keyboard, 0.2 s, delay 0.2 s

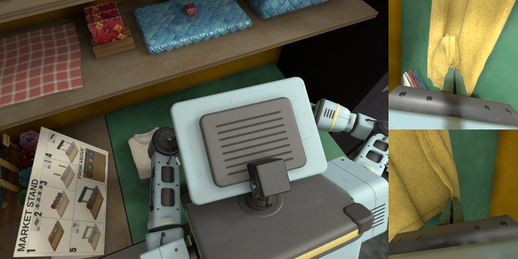R 290 945 675, -34 77 54, -43 -64 63, 3. L 92 944 432, -36 77 53, 42 64 -64, 2. Base. Camera 980, -3 86 52, 100 4 0

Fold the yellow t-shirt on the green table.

R> d1 f1 s1 j1 z2 L> d1 s2 x1
